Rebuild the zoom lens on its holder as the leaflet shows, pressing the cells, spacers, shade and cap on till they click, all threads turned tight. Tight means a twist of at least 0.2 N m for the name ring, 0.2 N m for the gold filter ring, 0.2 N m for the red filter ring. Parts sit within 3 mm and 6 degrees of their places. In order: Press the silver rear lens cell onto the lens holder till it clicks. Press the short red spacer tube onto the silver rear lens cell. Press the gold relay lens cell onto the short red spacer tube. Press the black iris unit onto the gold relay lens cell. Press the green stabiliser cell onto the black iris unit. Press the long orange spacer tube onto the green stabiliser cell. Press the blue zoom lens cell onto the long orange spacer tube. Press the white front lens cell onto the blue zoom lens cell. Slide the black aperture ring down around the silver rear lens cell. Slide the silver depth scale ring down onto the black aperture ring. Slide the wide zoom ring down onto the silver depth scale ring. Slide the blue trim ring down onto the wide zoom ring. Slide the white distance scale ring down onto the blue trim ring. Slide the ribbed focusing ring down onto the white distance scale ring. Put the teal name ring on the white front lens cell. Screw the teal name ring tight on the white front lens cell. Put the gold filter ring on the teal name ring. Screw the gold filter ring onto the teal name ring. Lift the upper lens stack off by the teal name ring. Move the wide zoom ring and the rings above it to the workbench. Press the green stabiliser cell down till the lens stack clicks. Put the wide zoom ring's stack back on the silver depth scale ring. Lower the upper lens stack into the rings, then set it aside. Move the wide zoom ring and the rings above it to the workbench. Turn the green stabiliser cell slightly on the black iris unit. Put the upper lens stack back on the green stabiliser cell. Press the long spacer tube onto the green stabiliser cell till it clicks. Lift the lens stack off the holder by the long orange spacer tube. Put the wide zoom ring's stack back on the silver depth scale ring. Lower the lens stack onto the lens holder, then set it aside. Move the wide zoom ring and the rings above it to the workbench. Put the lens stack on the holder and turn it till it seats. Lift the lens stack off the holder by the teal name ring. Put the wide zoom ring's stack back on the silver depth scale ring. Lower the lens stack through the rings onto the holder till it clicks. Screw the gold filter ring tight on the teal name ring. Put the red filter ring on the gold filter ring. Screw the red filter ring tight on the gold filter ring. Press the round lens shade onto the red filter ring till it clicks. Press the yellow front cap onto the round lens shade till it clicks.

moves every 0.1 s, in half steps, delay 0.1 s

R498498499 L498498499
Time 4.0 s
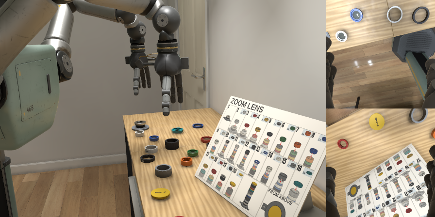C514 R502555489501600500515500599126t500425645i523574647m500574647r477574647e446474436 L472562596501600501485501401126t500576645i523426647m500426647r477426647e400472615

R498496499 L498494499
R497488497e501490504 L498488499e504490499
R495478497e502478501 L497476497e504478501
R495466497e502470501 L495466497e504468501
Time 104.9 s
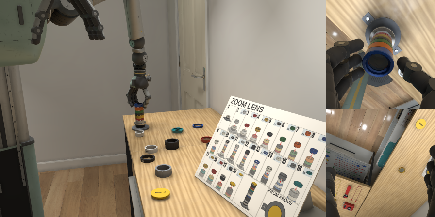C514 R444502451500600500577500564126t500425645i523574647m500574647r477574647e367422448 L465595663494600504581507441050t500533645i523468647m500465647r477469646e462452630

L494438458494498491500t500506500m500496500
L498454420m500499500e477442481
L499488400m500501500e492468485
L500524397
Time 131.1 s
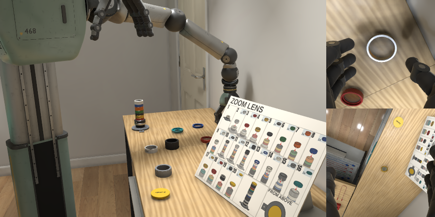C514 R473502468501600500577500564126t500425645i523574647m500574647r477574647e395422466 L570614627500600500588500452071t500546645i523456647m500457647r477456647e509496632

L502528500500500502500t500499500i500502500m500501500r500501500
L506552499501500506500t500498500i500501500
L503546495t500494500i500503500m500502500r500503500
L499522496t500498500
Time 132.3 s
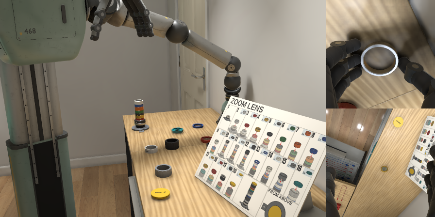C514 R473503468500600500577500564126t500425645i523574647m500574647r477574647e396422466 L572624627498600501588502452051t500533644i523466646m500465646r477466646e511508623

Li500505500m500508499r500505500
Lt500491499i500504500m500509499r500504500
Li500503500m500510499r500503500
hold
L492494502t500491499i500503500m500511499r500502500
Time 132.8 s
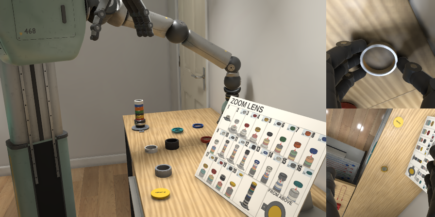C514 R473503468501600500577500564126t500425645i523574647m500574647r477574647e396422466 L571624627498600500588502452049t500532644i523472646m500465646r477472646e511508623

L488468503500500500500t500490499
L482440502499500496500m500512499r500502500
L457434502
L432444500
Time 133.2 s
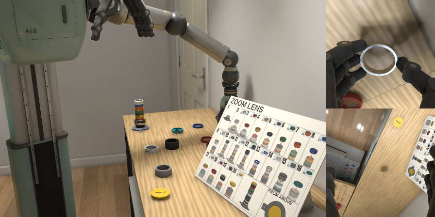C514 R473503468500600500577500564126t500425645i523574647m500574647r477574647e396422466 L569616627500600501588500452049t500531645i523473646m500465647r477472646e509500630

L417446497
L404444496
L397444498e476394518
L393444499
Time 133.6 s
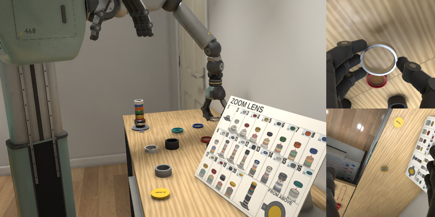C514 R473503468500600500577500564126t500425645i523574647m500574647r477574647e396422466 L551604627500600501588500452049t500531645i523473646m500465647r477472646e506474638

L395444498
L393444501
L395444500
L397442498
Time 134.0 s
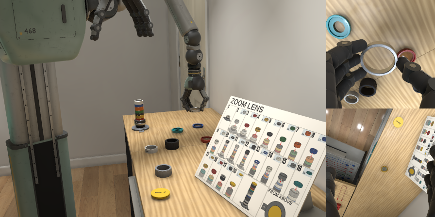C514 R473503468500600500577500564126t500425645i523574647m500574647r477574647e396422466 L528592627501600501588500452049t500531645i523473646m500465647r477472646e499453640

L397444498
L403448496498500500500
L411452498
L430462500
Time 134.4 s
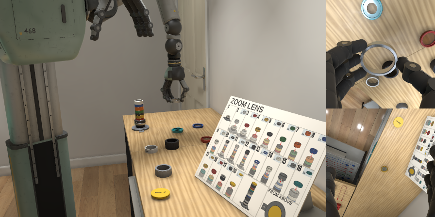C514 R473503468500600500577500564126t500425645i523574647m500574647r477574647e396422466 L509582626501600500588500452049t500531645i523473646m500465647r477472646e489437640

L451474499
L475488500
hold
L498500500499498502500
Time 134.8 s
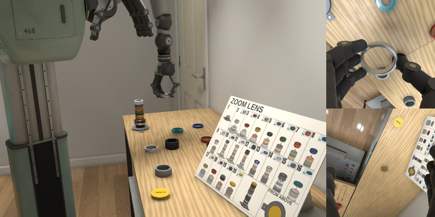C514 R473503468501600500577500564126t500425645i523574647m500574647r477574647e396422466 L498576626501600500588500452049t500531645i523473646m500465647r477472646e483430638

hold
L496498501500500500500
B498500500
B489498500
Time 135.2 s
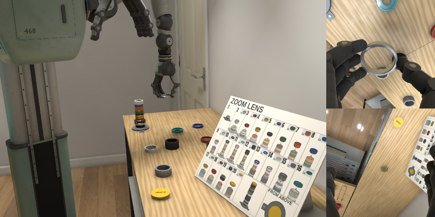C514 R473503468500600500577500564126t500425645i523574647m500574647r477574647e396422466 L498576626500600500588500452049t500531645i523473646m500465647r477472646e483430639

B475496500
B462493500
B452491500
B444490500
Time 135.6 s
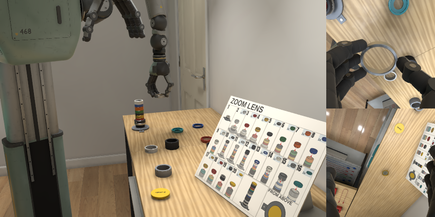C514 R467503473500600500577500564126t500425645i523574647m500574647r477574647e388422472 L492576631499600500588501452049t500531645i523473646m500465647r477472646e476430645

L494496501 B441490500
B442490500
B448491500
B459493500
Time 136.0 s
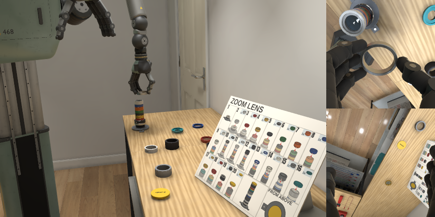C514 R445502492501600500577500564126t500425645i523574647m500574647r477574647e369422488 L471576649500600499588500452049t500531645i523473646m500465647r477472646e456430661

B471495500
B484497500
hold
hold
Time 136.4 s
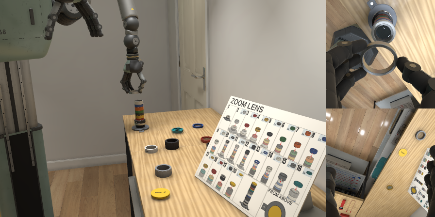C514 R434502501501600500577500564126t500425645i523574647m500574647r477574647e358422498 L460576659500600499588500452049t500531645i523473646m500465647r477472646e446430670

hold
hold
hold
hold
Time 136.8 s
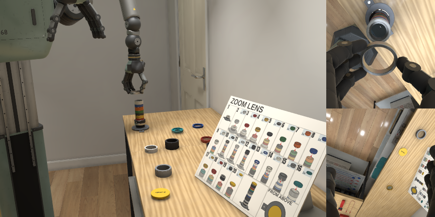C514 R436503499500600500577500564126t500425645i523574647m500574647r477574647e359422498 L462576657499600500588500452049t500531645i523473646m500465647r477472646e446430670

hold
hold
hold
hold
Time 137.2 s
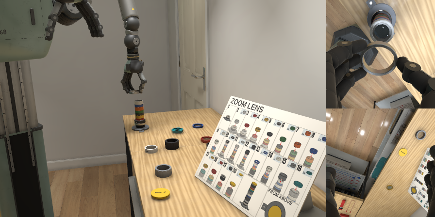C514 R435502500501600500577500564126t500425645i523574647m500574647r477574647e358422498 L461576658500600500588500452049t500531645i523473646m500465647r477472646e446430670

R496498501 L505504511503500503500
L511512522503500505500
L514520525503500503500
L514524523
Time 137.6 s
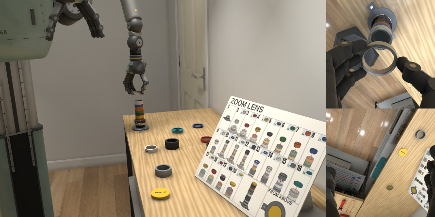C514 R435502500501600500577500564126t500425645i523574647m500574647r477574647e358422498 L463578660497600501588503452049t500531645i523473646m500465647r477472646e448431670

L508528515
L501526506
L499520502
L496514501
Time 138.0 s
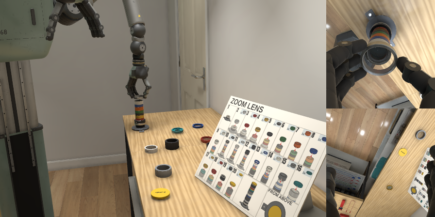C514 R435502500501600500577500564126t500425645i523574647m500574647r477574647e358422498 L465584663497600502588504452049t500531645i523473646m500465647r477472646e451437671

L496512501
L496510501
L498510500
L498510500
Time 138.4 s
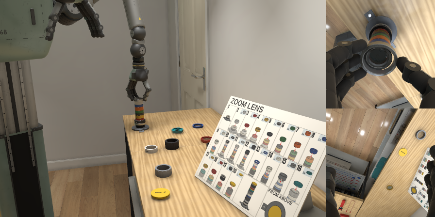C514 R435502500501600500577500564126t500425645i523574647m500574647r477574647e358422497 L465587663497600502588504452049t500531645i523473646m500465647r477472646e453440672

L498508499
hold
hold
hold
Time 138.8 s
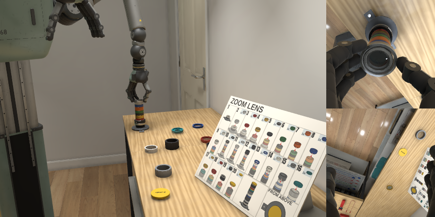C514 R435502500500600500577500564126t500425645i523574647m500574647r477574647e358422498 L465589663497600502588504452049t500531645i523473646m500465647r477472646e454442672

L496510501
L496524501
L496536501
L496542501
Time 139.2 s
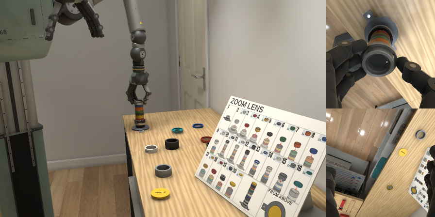C514 R435502500501600500577500564126t500425645i523574647m500574647r477574647e358422498 L465591663497600502588504452049t500531645i523473646m500465647r477472646e455444673

L497544503
L496544501
L498546500
L498544500
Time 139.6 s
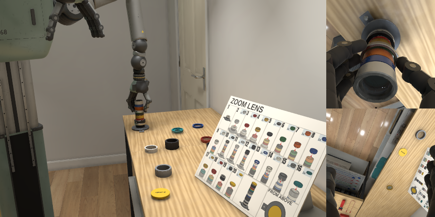C514 R435503500501600500577500564126t500425645i523574647m500574647r477574647e358422498 L464603663497600502588504452049t500531645i523473646m500465647r477472646e460454674

L499536502
L499526502t500493498i500501500m500510498
L498514500t500498500m500503500r500501500
Lt500501500i500499500m500499500r500499500
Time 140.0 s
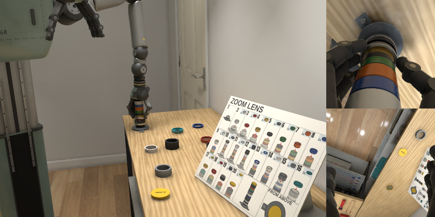C514 R435502500501600500577500564126t500425645i523574647m500574647r477574647e358422498 L464610663497600502588504452049t500531645i523473646m500465647r477472646e463462674

hold
Lt500501500i500498500m500499500r500498500
Lt500501500m500499500
Lt500503500i500497500m500497500r500496500
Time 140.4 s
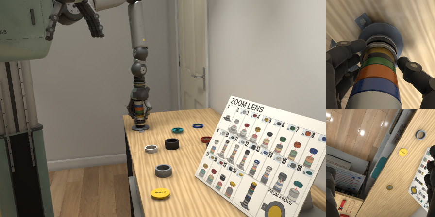C514 R435502500501600500577500564126t500425645i523574647m500574647r477574647e358422498 L464610663497600502588503453052t500533645i523471646m500463647r477471646e463463674

Lt500506500i500493500m500495500r500493500
Lt500505500m500495499
Lt500503500
L498494499t500502500i500497500m500497499
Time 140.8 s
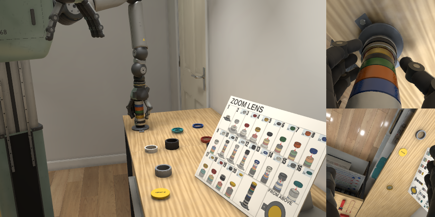C514 R435502500501600500577500564126t500425645i523574647m500574647r477574647e358422498 L464610663497600502588503453061t500537645i523466646m500458647r477465646e463463674

L498466499t500505500i500494500m500495499r500495500
L498432499498500499500t500508500i500491500m500491499r500492500
L498402499497500497500t500509500i500491500m500493500r500491500
L500388492m500498500e451398493
